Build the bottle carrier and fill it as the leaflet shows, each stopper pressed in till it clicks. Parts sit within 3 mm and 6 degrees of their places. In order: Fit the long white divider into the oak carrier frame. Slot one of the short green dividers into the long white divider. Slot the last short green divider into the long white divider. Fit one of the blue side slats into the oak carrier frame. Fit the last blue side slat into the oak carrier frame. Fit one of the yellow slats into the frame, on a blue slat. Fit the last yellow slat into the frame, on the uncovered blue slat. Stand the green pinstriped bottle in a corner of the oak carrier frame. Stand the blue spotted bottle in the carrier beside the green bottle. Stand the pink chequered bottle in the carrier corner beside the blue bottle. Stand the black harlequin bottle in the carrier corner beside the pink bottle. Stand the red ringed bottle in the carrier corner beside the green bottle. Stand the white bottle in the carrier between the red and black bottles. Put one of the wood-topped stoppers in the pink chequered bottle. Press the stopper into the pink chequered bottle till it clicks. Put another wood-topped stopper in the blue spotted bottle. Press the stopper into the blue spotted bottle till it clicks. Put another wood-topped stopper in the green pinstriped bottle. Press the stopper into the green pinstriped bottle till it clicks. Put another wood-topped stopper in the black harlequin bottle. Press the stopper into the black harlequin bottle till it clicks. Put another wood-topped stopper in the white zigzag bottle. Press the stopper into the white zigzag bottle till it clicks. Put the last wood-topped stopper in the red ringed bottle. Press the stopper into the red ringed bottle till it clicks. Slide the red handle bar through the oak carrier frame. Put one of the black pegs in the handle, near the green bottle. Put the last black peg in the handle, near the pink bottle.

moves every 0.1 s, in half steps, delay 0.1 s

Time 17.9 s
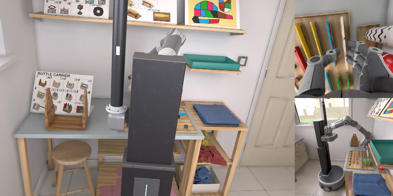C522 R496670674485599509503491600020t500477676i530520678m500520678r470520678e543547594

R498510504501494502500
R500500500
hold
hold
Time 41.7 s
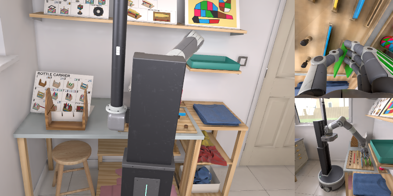C522 R550682664498598520463481591006t500485676i530508678m500514679r470509678e567545582

Rt500522490i500490495m500486495r500491496
Rt500529484i500486492m500482492r500486493
Rt500525486i500489495m500481492
R500498500i500493497m500478491r500488495
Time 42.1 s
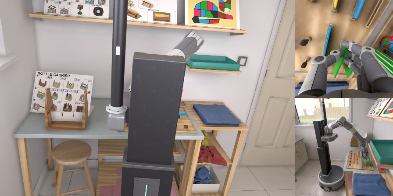C522 R550682664498598520463481591000t500490674i530497672m500514679r470506676e567545582

R500490500t500523487m500478490
R500478500i500499500
R497460500m500477490r500488494
R489446498500496500500
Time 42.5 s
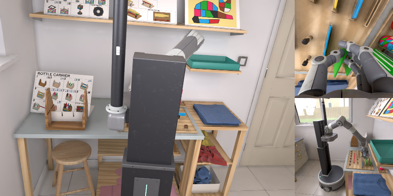C522 R550679664498598520462481591000t500491674i530493671m500514679r470505676e567543581

R461440492497486500500
R432444484497478500500e488462487
R413452481497474500500
R405462477497476500500
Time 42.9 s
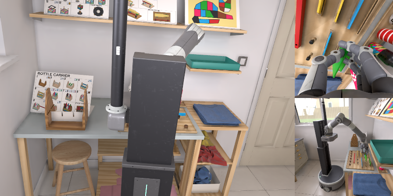C522 R539666662496598519452481585000t500491674i530493671m500514679r470505676e565535578

R400468478498476501500
R402472477498478501500
R402474477497478500500e468484507
R400476478497478500500
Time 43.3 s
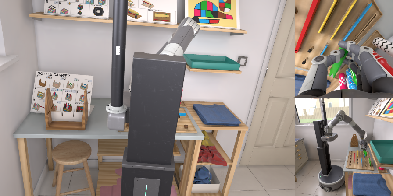C522 R517659657493598517437482576000t500491674i530493671m500514679r470505676e558528578

R400478478498478501500
R399476476498480501500
R399476476498480501500t500522488m500476489r500489495
R399478476498478501500
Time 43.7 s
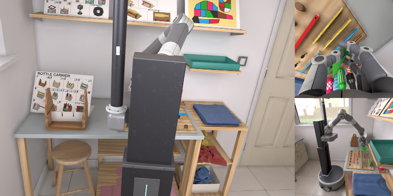C522 R494654652490598515425483564000t500491674i530493671m500514679r470505676e549524580

R400480478498478501500e464500515
R402478477497480500500e464504515
R402478477498478501500
R399480476498478501500
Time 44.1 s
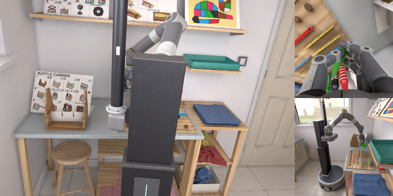C522 R472649647488599511416484551000t500491674i530493671m500514679r470505676e540524583

R398480475498480501500
R399480476498478501500
R401480475498478501500
R399480473498478501500e451514517
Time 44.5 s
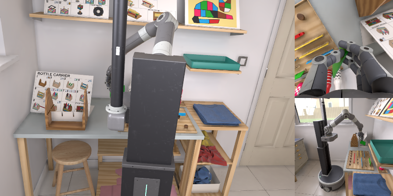C522 R449645641486599508408484537000t500491674i530493671m500514679r470505676e529524586

R399480473498478501500
R401482472500478503500t500522489m500475488
R400484468500478503500
R402486464498476501500
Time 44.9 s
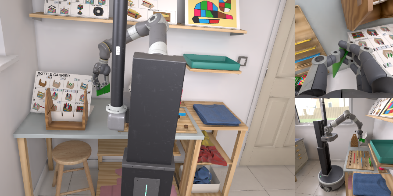C522 R427641635484599504404483521000t500491674i530493671m500514679r470505676e517527589

R406488459501474502500e443518508
R408492452501474502500
R414498443500474503500
R420506435502472503500
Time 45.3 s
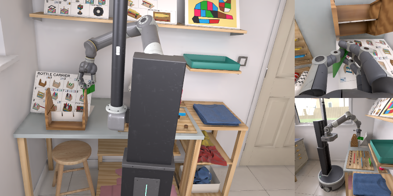C522 R406638625483598500402483501000t500491674i530493671m500514679r470505676e504531591

R427516427502472503500
R432520424502474503500
R438528422504476502500e450520497
R446538418504478502500
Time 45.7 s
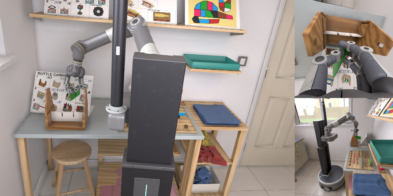C522 R389642609481598498404481480000t500491674i530493671m500514679r470505676e492534590

R451546419504480502500
R456550428504480502500
R468550449503484500500
R483544471503490500500
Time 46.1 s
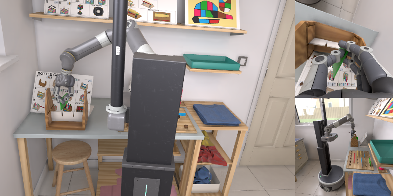C522 R379653592481598498408482465000t500491674i530493671m500514679r470505676e480538589

R495526486501494502500t500521489m500474487
R499510496
hold
hold
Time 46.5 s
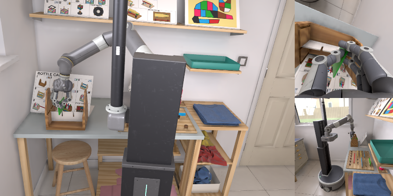C522 R377658589481598498410482461000t500491674i530493671m500514679r470505676e476542588

hold
R503504500504496505500
R504510499506494505500
R504516499505496504500
R502522499
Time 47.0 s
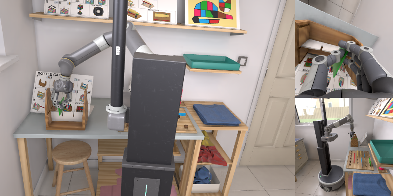C522 R377660590479598500411481459000t500491674i530493671m500514679r470505676e477541589

R502528499
R500528500
R500526500e496522508
R500526500
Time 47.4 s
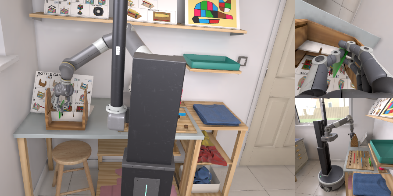C522 R377665589478598501411481458000t500491674i530493671m500514679r470505676e475544589

R501528502
R502528499
R500530500t500520489m500473486
R500534500
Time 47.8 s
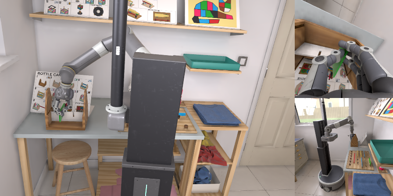C522 R378672589478598501411481458000t500491674i530493671m500514679r470505676e474548590

R500530500
R500520500
R502510499
R502504499
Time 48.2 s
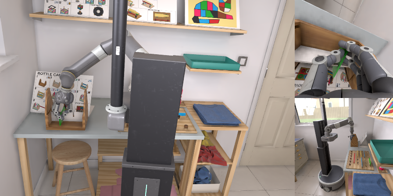C522 R377678590478598501411481458000t500491674i530493671m500514679r470505676e472552591

hold
hold
Rt500510495m500486494r500494497
Rt500499500m500499500r500499500
Rt500498500i500502500m500501500r500502500
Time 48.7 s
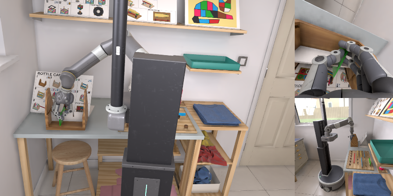C522 R377678590478598501411480458001t500490674i530493671m500515679r470505676e472552591

Rt500497500i500503500m500502500r500503500
Rt500497500i500505501m500503500r500504500
Rt500492500i500516503m500507499r500510500
Rt500489501i500520505m500508499r500511501
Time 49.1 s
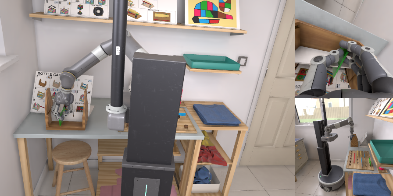C522 R378678589478598501411481458007t500487674i530497671m500518679r470508676e472552591

Rt500492501i500519505m500504499r500510501
Rt500495501i500513504m500499500
Rr500503501
Ri500504501r500502501
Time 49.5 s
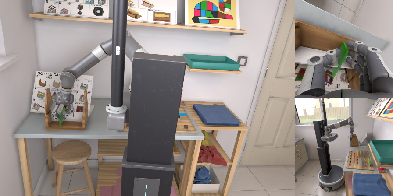C522 R378678589478598501411481458020t500478675i530517677m500522678r470519677e472552591

hold
Ri500502501
R500498500
R500492500
R500484500
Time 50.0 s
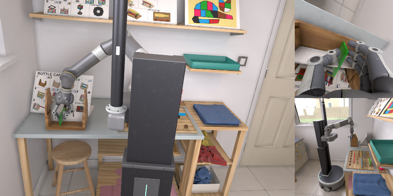C522 R378678589478598501411481458019t500478675i530520678m500521678r470520678e472552591

R501466502
R502442503497498500500
R509432521496498498500
R520436553492498496500e542492516
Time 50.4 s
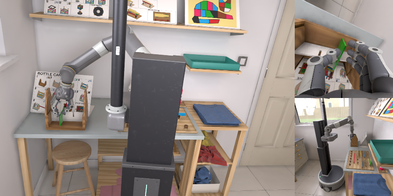C522 R378669590478598500412480457019t500478675i530521678m500521678r470520678e475547590

R530446580489498496500
R539460591490500497500
R545468592493504498500
R551474590495510496500
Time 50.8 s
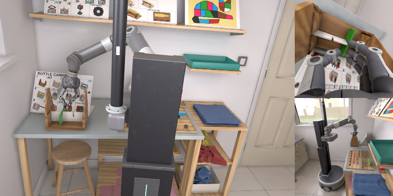C522 R385658607481598494411480458019t500478675i530521678m500521678r470520678e485546594

R558480586496518498500
R566484580499524498500e551496511
R574488574500528497500
R581492567500530497500
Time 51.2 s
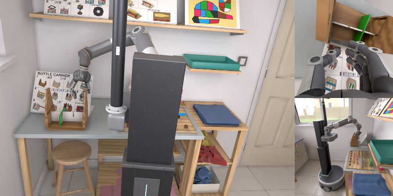C522 R399653626481598494406480472019t500478675i530521678m500521678r470520678e495546597

R586496560499530498500
R591498554499528498500
R595500549500528497500
R597502539500528497500e564482494
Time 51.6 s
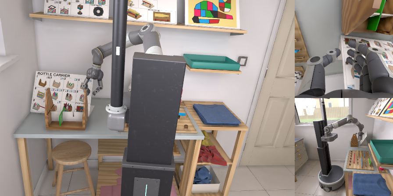C522 R419652639481598498402481494019t500478675i530521678m500521678r470520678e508542597

R598502536502526499500e565484493
R601506534502526499500e560482490
R601506534500526497500e556484488
R600506532500524497500e553486487
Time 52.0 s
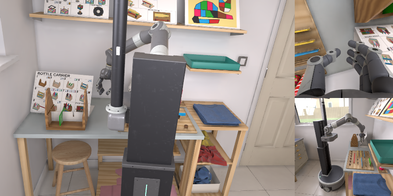C522 R441653647483598503403482515019t500478675i530521678m500521678r470520678e522538595

R600506532502524499500e552486486
R600506529502526499500e552490486
R600506529500526497500
R600508529500526497500
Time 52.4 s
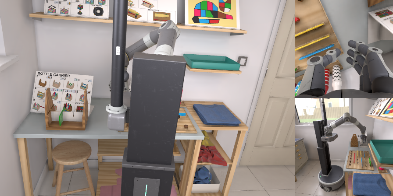C522 R464655654484599507407483534019t500478675i530521678m500521678r470520678e534535592

R601510531502526499500
R601508531502524499500
R600508529502524499500e544502485
R600508529502526499500e542504486
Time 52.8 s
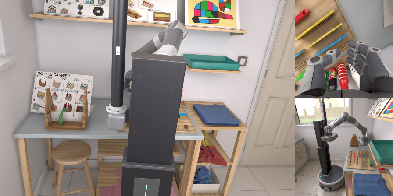C522 R486657661487599510415483551019t500478675i530521678m500521678r470520678e543534588

R600510529502526499500e538504487
R600510529502526499500e534506489
R600512529502526499500e533510490
R600512529502526499500e531512491
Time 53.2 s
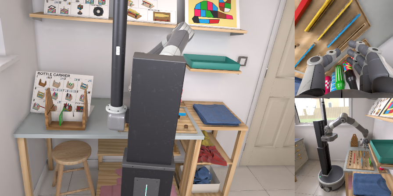C522 R509659668490599514427483567019t500478675i530521678m500521678r470520678e552535585

R600512529503528498500e530516493
R600516529503530498500
R600520529502530499500
R597526529503530500500
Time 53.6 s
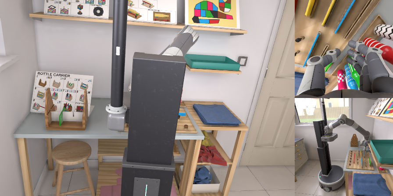C522 R531662674494598517444483581019t500478675i530521678m500521678r470520678e559539584

R582534526503528500500
R560544517502526499500
R533536510502518499500
R511520504
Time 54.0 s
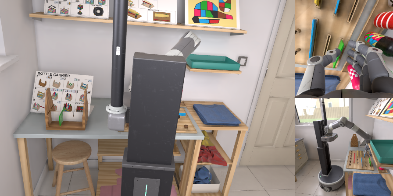C522 R548671679497598518462482591019t500478675i530521678m500521678r470520678e563546585

R501504502502502499500
R499500498
hold
hold
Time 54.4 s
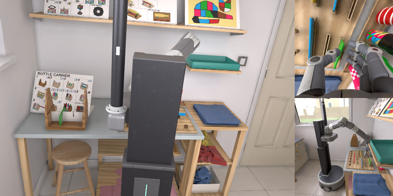C522 R548672679498598519463482591019t500478675i530521678m500521678r470520678e563548586

R500500500
R500508500t500504501i500494500m500495500r500495500
R500522500502498499500
R499530498t500504500m500495500r500495500
R499530498t500505500i500494500m500494500r500495500
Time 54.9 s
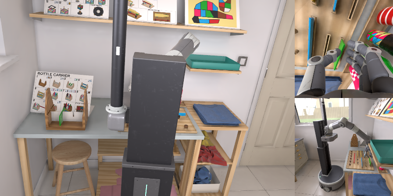C522 R549674679498598519463481591014t500480676i530517678m500518678r470517678e563549586

R500530500t500506500i500494500m500495500r500495500
R500530500i500494500m500494500r500495500e507522502
R500522500t500505500i500494500m500499500r500495500
Rt500501500i500499500m500498500r500498500
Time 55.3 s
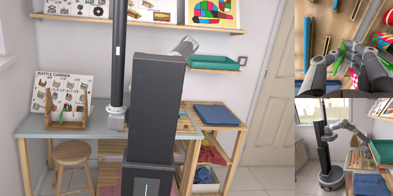C522 R548681679499598520462481591005t500485676i530511678m500513679r470512678e563553588

Rt500511495i500495498m500492497r500495498
Rt500521489i500490495m500485494r500490495
Rt500529483i500485492m500481491r500486493
Rm500479490
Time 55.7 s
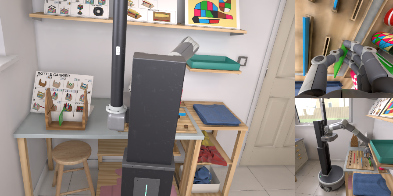C522 R549682679499598520462481591001t500489675i530505677m500513679r470506677e563554588

Rt500526486m500477490r500488495
Rt500524486i500498499
Rm500476489
R500494500r500488494
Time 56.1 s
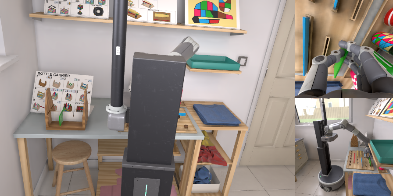C522 R549682679499598520462481591000t500491674i530494671m500514679r470506676e563554588

R499484498
R499468498500502500500
R497454500500504500500
R480444497500514500500
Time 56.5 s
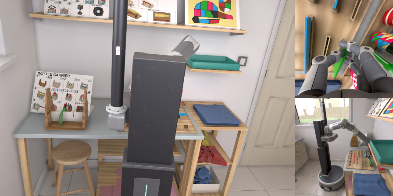C522 R549679679499598520463481591000t500491674i530494671m500514679r470506676e563552587

R456444491500526500500
R432448486499534498500
R418456484497538500500
R410462483498538501500e434454505
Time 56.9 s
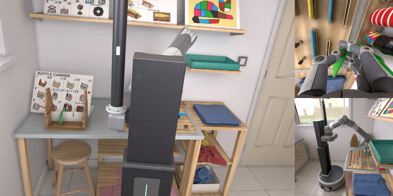C522 R540667677502598520479481596000t500491674i530494671m500514679r470505676e555540586

R407466483500536500500e432462506
R402466484499536498500e426466506
R398468482497538500500t500523487m500475488r500489495
R398472482498538501500
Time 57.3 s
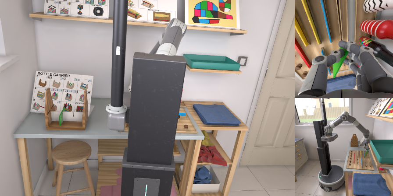C522 R519658674508598519507481598000t500491674i530494671m500514679r470505676e540530587

R398470482500536500500
R398470482499536498500
R395470481499536498500
R398472482500538500500e434498502
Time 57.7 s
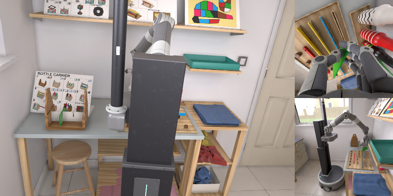C522 R496652670512598515535481592000t500491674i530494671m500514679r470505676e523525588

R400470483500538500500
R398472482500536500500
R395472481500536500500
R397472480500536500500
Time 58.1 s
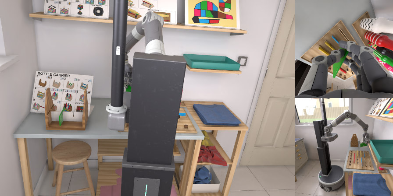C522 R473646666516598511560481578000t500491674i530494671m500514679r470505676e507525588

R398472482500536500500t500523488m500474488
R398472482500536500500
R398472482500536500500e437528500
R397472480500536500500
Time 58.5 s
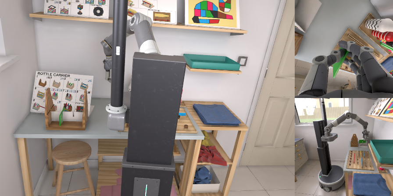C522 R450639661518598506580481557000t500491674i530494671m500514679r470505676e492528587

R399474479500536500500
R397476477500534500500
R396480476500532500500t500522488m500473487
R403486468501526502500
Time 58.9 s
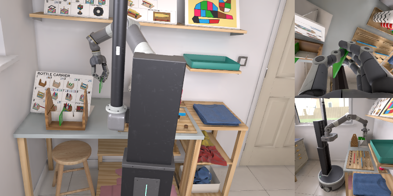C522 R427633657519598501593481533000t500491674i530494671m500514679r470505676e476536585

R408496452501518502500
R420508435
R432518424502496499500
R445526414500488500500e485478476
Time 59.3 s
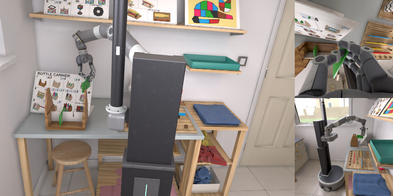C522 R407632646519598498596482519000t500491674i530494671m500514679r470505676e463542581

R454532409498484501500e490478480
R461540412498482501500e487482480
R462548413498482501500e484490482
R471550432500484500500
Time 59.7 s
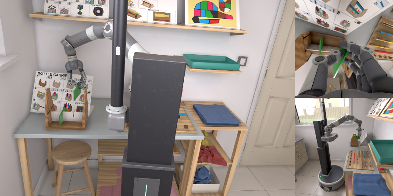C522 R396640627520598500594481530000t500491674i530494671m500514679r470505676e459538576

R485548461500488500500
R495542484498492501500
R500536497t500522489m500472486
R500534500
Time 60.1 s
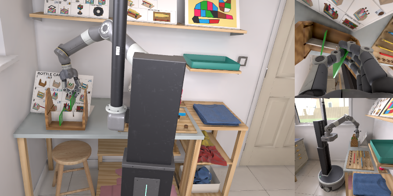C522 R391651617520598502590481539000t500491674i530494671m500514679r470505676e456539574

R500534500
R500526500
R500514500
hold
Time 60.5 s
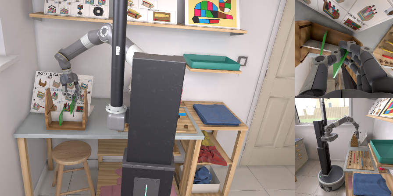C522 R391658617519598502590481539000t500491675i530494671m500514679r470505676e455543575

R500500500
hold
hold
R499504498500496497500
R497510500500492493500
